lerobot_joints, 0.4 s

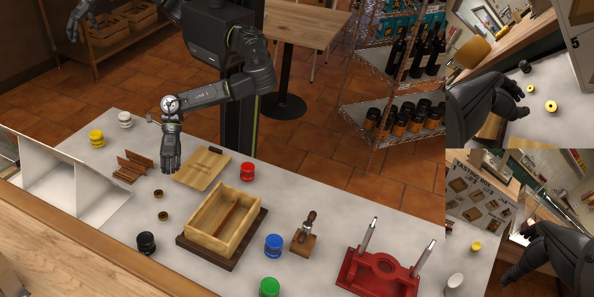R joints 144 33 -121 95 -77 68 -125, 547 -135 1187, 0 0 -100, 100 0 0, 81, tips 13 -10 103, 18 89 104, 3 90 105, -11 90 102, -24 88 86. L joints 101 54 -117 100 49 -73 107, 589 341 899, 12 2 -99, -67 -74 -9, 18, tips 12 -24 105, 17 -55 105, 3 -55 105, -11 -55 103, -23 -56 92. Torso joints 672. Base. Camera 1064 1099 1712, -53 -55 -64, -72 69 1
{"right_j1.pos": 143.8, "right_j2.pos": 33.1, "right_j3.pos": -121.0, "right_j4.pos": 95.0, "right_j5.pos": -76.9, "right_j6.pos": 67.9, "right_j7.pos": -124.5, "right_grip.pos": 100, "right_thumb_x.pos": 12.5, "right_thumb_y.pos": -10.4, "right_thumb_z.pos": 103.3, "right_index_x.pos": 17.7, "right_index_y.pos": 89.0, "right_index_z.pos": 104.3, "right_middle_x.pos": 3.3, "right_middle_y.pos": 89.6, "right_middle_z.pos": 105.3, "right_ring_x.pos": -10.5, "right_ring_y.pos": 89.9, "right_ring_z.pos": 102.2, "right_little_x.pos": -23.7, "right_little_y.pos": 87.8, "right_little_z.pos": 85.8, "left_j1.pos": 101.4, "left_j2.pos": 53.9, "left_j3.pos": -117.4, "left_j4.pos": 99.6, "left_j5.pos": 48.9, "left_j6.pos": -73.5, "left_j7.pos": 107.2, "left_grip.pos": 23, "left_thumb_x.pos": 12.4, "left_thumb_y.pos": -23.8, "left_thumb_z.pos": 104.7, "left_index_x.pos": 17.3, "left_index_y.pos": -54.7, "left_index_z.pos": 105.5, "left_middle_x.pos": 3.4, "left_middle_y.pos": -54.7, "left_middle_z.pos": 105.1, "left_ring_x.pos": -10.8, "left_ring_y.pos": -55.4, "left_ring_z.pos": 102.6, "left_little_x.pos": -23.3, "left_little_y.pos": -56.4, "left_little_z.pos": 91.7, "t1.pos": 671.5, "forward.pos": 0.0, "left.pos": 0.0, "turn_left.pos": 0.0}

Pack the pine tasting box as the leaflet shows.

{"right_j1.pos": 143.9, "right_j2.pos": 33.1, "right_j3.pos": -121.0, "right_j4.pos": 95.0, "right_j5.pos": -76.9, "right_j6.pos": 67.9, "right_j7.pos": -124.5, "right_grip.pos": 100, "right_thumb_x.pos": 12.5, "right_thumb_y.pos": -10.3, "right_thumb_z.pos": 103.3, "right_index_x.pos": 17.8, "right_index_y.pos": 89.0, "right_index_z.pos": 104.3, "right_middle_x.pos": 3.3, "right_middle_y.pos": 89.6, "right_middle_z.pos": 105.3, "right_ring_x.pos": -10.6, "right_ring_y.pos": 89.9, "right_ring_z.pos": 102.2, "right_little_x.pos": -23.7, "right_little_y.pos": 87.8, "right_little_z.pos": 85.8, "left_j1.pos": 100.5, "left_j2.pos": 41.3, "left_j3.pos": -117.5, "left_j4.pos": 100.0, "left_j5.pos": 47.8, "left_j6.pos": -64.4, "left_j7.pos": 95.8, "left_grip.pos": 23, "left_thumb_x.pos": 12.6, "left_thumb_y.pos": -23.7, "left_thumb_z.pos": 104.7, "left_index_x.pos": 17.3, "left_index_y.pos": -54.8, "left_index_z.pos": 105.4, "left_middle_x.pos": 3.4, "left_middle_y.pos": -54.3, "left_middle_z.pos": 105.8, "left_ring_x.pos": -10.7, "left_ring_y.pos": -55.5, "left_ring_z.pos": 102.6, "left_little_x.pos": -23.2, "left_little_y.pos": -56.5, "left_little_z.pos": 91.7, "t1.pos": 671.1, "forward.pos": -0.1, "left.pos": 0.0, "turn_left.pos": 0.0}
